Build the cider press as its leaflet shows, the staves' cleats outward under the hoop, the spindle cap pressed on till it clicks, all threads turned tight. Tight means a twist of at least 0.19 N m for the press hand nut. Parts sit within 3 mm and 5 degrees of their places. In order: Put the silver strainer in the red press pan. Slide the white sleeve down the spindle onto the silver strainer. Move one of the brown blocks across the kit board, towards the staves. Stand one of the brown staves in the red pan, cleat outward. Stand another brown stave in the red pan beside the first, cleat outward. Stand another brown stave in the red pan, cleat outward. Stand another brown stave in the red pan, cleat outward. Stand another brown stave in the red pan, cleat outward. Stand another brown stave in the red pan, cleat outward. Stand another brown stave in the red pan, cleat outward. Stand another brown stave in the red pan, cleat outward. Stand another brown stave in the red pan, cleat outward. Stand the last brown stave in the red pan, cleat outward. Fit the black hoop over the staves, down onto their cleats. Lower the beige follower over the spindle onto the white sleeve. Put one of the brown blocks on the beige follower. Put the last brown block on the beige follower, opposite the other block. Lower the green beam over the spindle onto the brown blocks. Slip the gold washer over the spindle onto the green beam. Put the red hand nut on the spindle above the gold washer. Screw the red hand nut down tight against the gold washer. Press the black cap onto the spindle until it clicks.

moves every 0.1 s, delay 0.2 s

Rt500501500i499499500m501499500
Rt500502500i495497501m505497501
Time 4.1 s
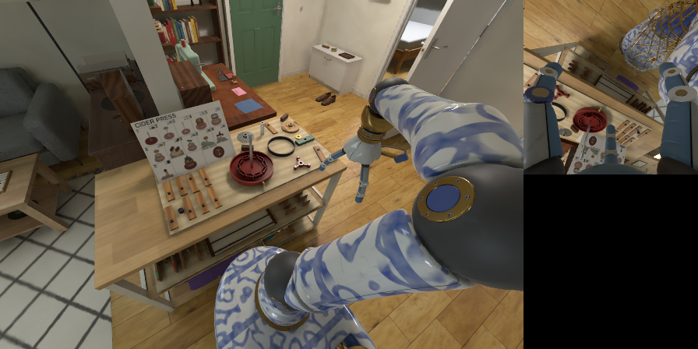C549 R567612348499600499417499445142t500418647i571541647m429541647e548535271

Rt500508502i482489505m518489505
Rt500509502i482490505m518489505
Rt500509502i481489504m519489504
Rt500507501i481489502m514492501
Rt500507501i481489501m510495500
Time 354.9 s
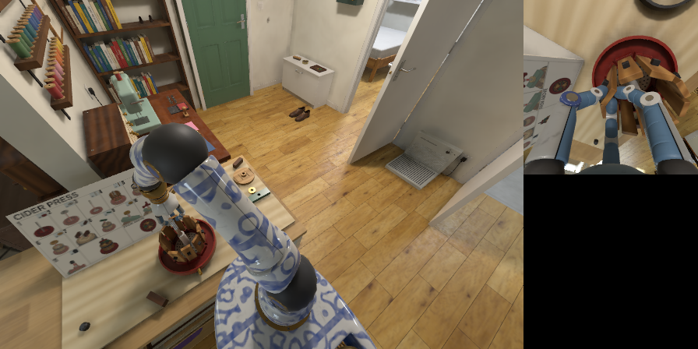C549 R417671345496600502556504417010t500487647i510508646m490508646e467552310

R500505500498500499500e500504509
R500504500e500504507
R500503500e500503503
R500500500t500502500i502499502m498499501e500500499
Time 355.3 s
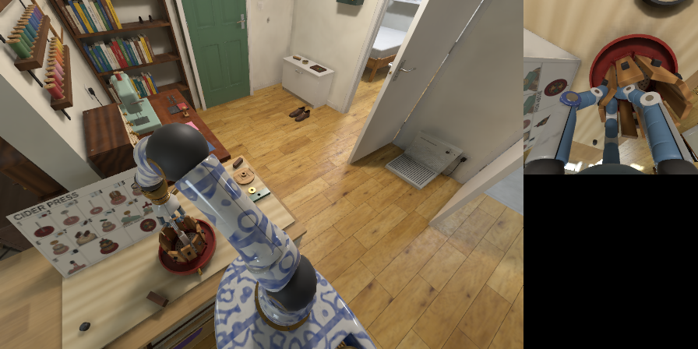C549 R417673345498600499556500417010t500487647i510508646m490508646e467554313

Ri504498502m497498501e499499499
R501500500t500504499i505497503m496497502
Rt500507497i504495501m496495501
Rt500509496i503494500m497494500
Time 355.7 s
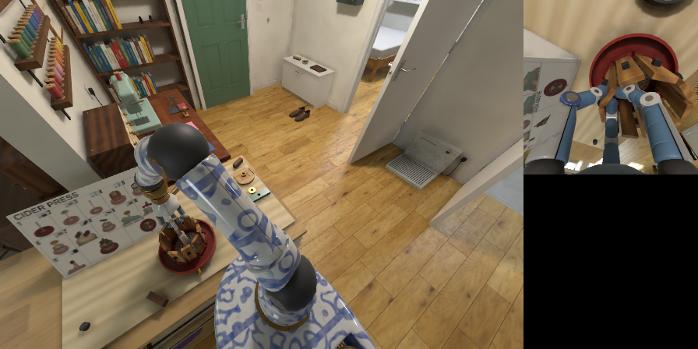C549 R417673345498600499556500417012t500486648i511508647m489508647e467554313

Rt500511494i500493497m499493498
Rt500494498i504495499m495495500
Rt500494498i505497500m494496500
Rt500494498i507499501m493499501
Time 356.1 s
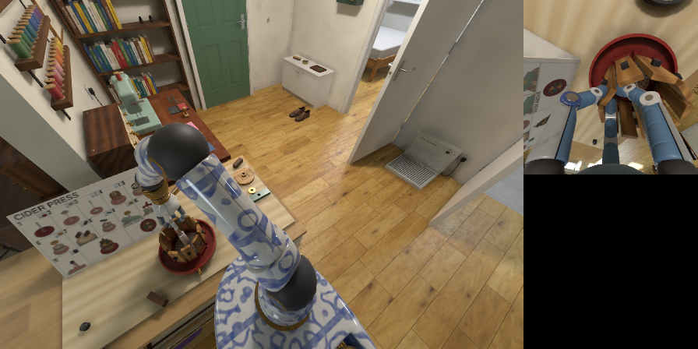C549 R417673345498600499556500417015t500485647i514507648m486507647e467554313

Rt500493497i505504502m496504501
Rt500490499i500504502m500506501
Rt500492502i498504500m503504500
Rt500498502i497502498m503501498
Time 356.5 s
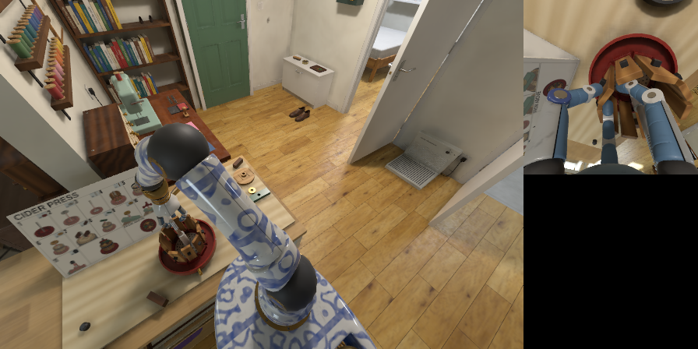C549 R417673345498600499556500417028t500476644i520507649m480507648e467554313

Rt500502501i499501498m502500498
Ri500501498
hold
hold
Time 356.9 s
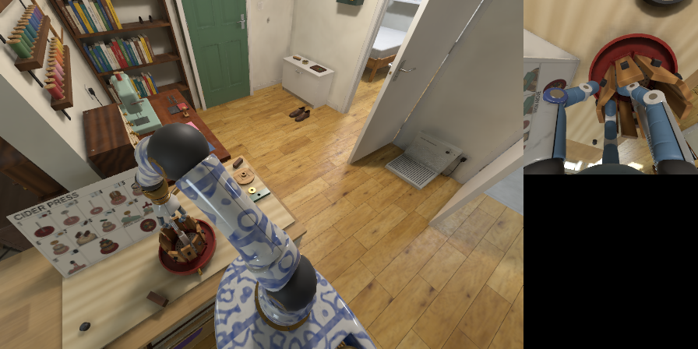C549 R417673345498600499556500417028t500473646i517510647m484509647e467554313

Ri501500500
hold
hold
R500498500t500498500i503502500m499501498
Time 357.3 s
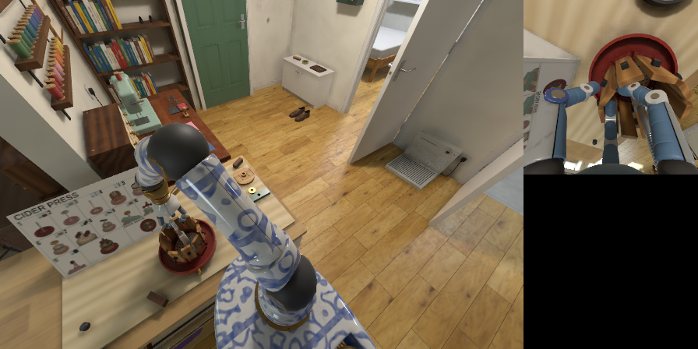C549 R417673345498600499556500417028t500473646i518510647m484509647e467554313

R500491500t500489494i515509493m494504486
R501481499501501500500t500493490i509506486
R504470498501504500500t500499487m494503490
R506460497500509499500t500507492i498499493
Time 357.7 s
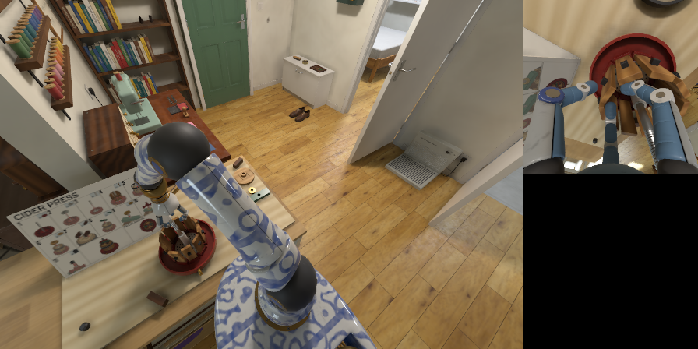C549 R417671345498600499556500417038t500467643i524514643m482510638e468553313

R511453495499515499500i499499498
R514450493500519499500t500504499i496497499
R515453492500520499500t500497503i494496497m504498498
R515460493500518498500t500494503i498499500m500500501
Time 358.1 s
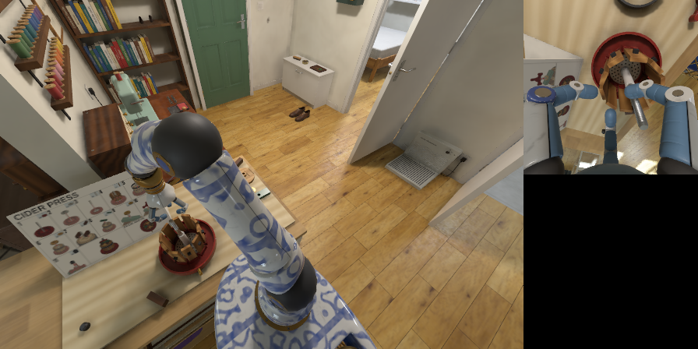C549 R421651343498600500538501408039t500473633i525514633m478513632e478543304

R517473493499515498500t500502499m499500501
R520484491499514499500m498501501
R521493490500512499500
R518497491500509499500
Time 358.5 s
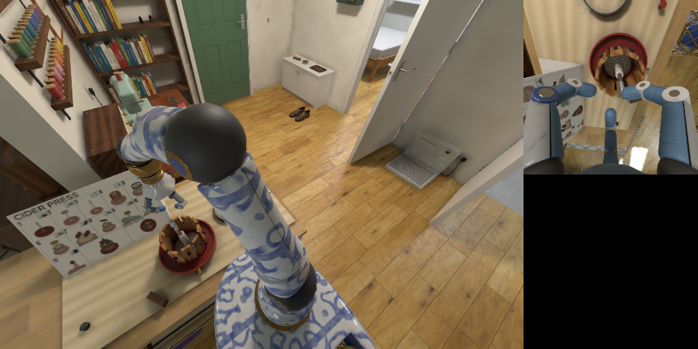C549 R428639340499600500515501401037t500472634i522513633m478512633e487537297

R511500495
hold
hold
hold
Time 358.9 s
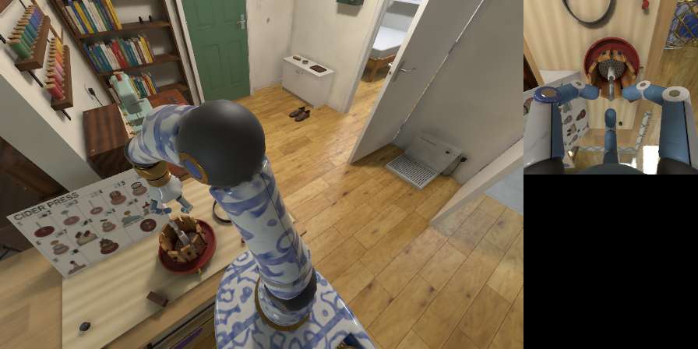C549 R433638337500600501507501400036t500474633i523513633m477513633e490535295

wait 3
Rt500498502i502501502m498501502
Rt500487509i512507510m488507510
Rt500468515i529517515m471517515
Rt500455512i539522512m461523512
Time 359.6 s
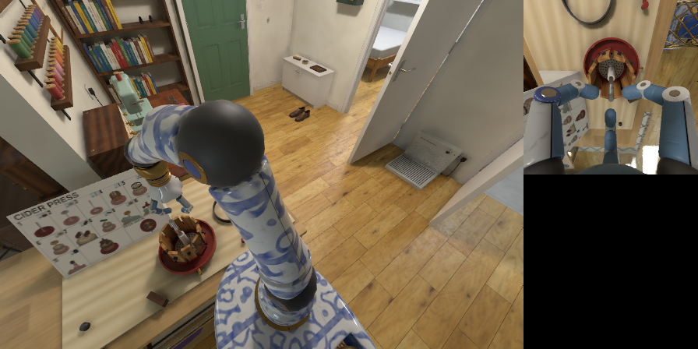C549 R433638337500600500507500400044t500470636i526515636m474515636e490535295

Rt500459504i535520504m465520504
Ri521512498m479512498
Rm491506498
Rt500497499
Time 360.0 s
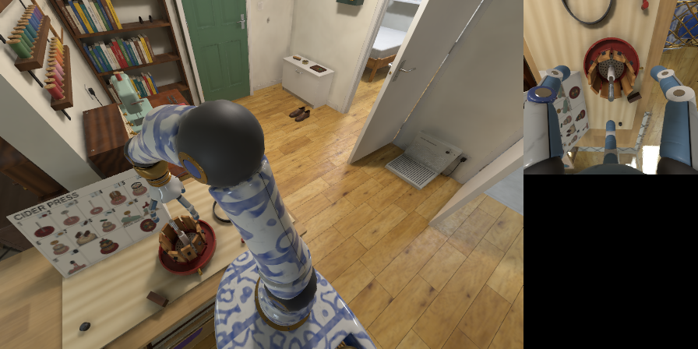C549 R433638337500600500507500400141t500421648i568539648m432539648e490535295

hold
R501502495500501500500i501501500
R504506485
R508512470500502500500
R512518455500503500500
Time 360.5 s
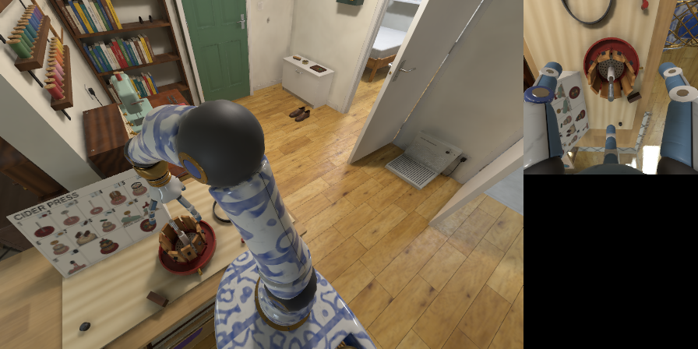C549 R434639336500600500507500400142t500418647i571541646m429541647e491534294

R509522446500503500500
R503525441499503500500
R492526442499504500500
R480526444499504500500
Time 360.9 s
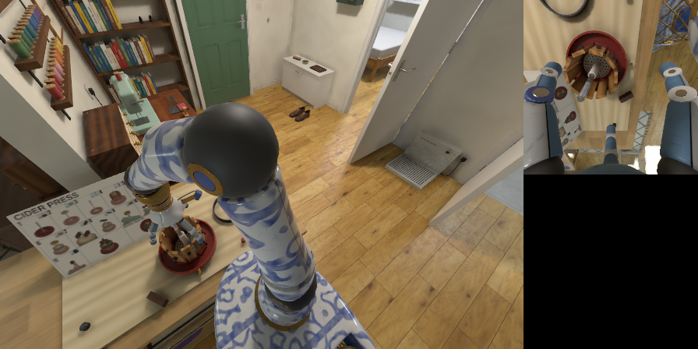C549 R437647317500600501503501400142t500418647i571541647m429541647e494533288

R473525450499503500500e468511490
R472523457499503500500
R477525468
R485529482499501501500
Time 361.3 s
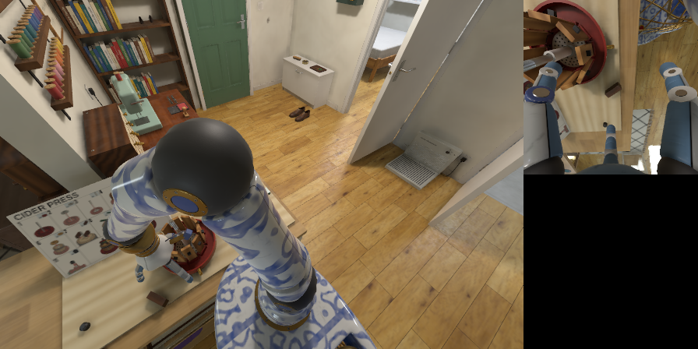C549 R429658294501600501498501400142t500418647i571541647m429541647e482536284

R493530492
R498527498
R500520500
R500509501
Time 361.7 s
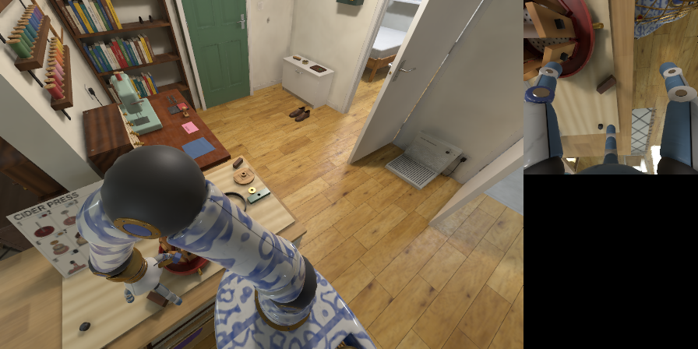C549 R424670287501600500496500400142t500418647i571541647m429541647e471542283

hold
hold
hold
R500500500
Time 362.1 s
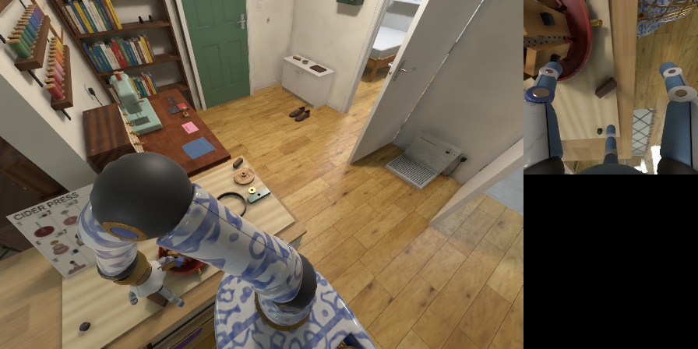C549 R424673287500600500496500400142t500418647i571541647m429541647e469543284

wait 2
R500500502
R500500505
R500500506
R500500506
R500500506
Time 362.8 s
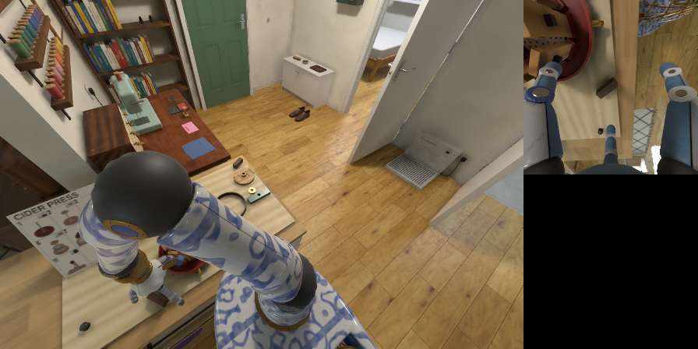C549 R424674289500600500496500400142t500418647i571541647m429541647e469544285

R500500506
R500500506
R500500506
hold
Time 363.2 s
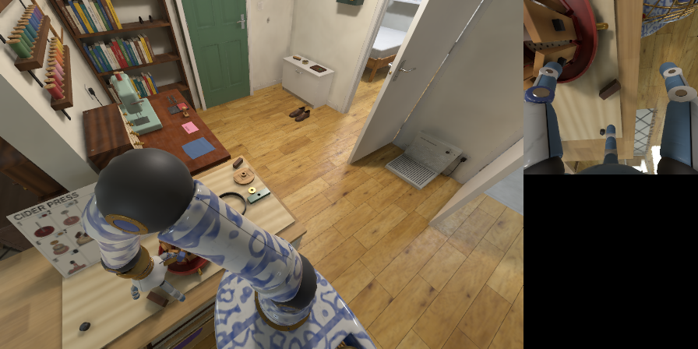C549 R424674291500600500496500400142t500418647i571541647m429541647e469544286

hold
hold
R500499493t500506500i495497500m505497500
R500497488t500511500i490494500m509494500
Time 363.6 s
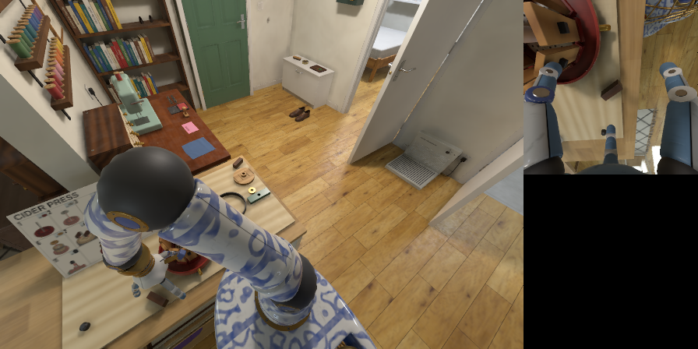C549 R424674292500600500496500400142t500418647i571541647m429541647e469544287

R500490490t500504501i496497502m504497501
R500481496t500510502i487492503m513492503
R501473502500501500500t500501499i498499499m501499499
R503468508500503500500i501500498
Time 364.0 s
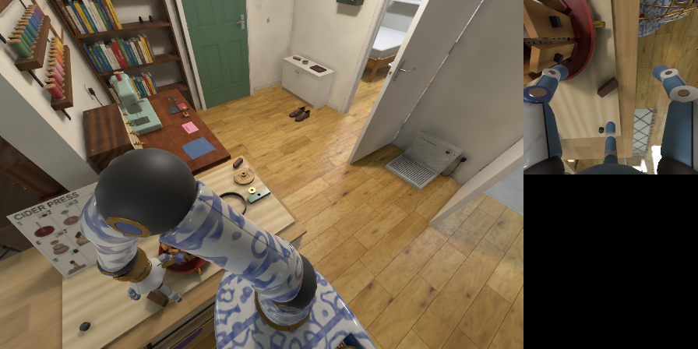C549 R424670289500600500496500400129t500427648i563536649m438536649e472542284

R505470519499507500500t500499498i503502497m497502497
R508474531499511499500t500505501i493496501m507496501
R510476541500514499500t500516502i479488502m521488502
R512475547500516499500t500500499i501501500m499501500
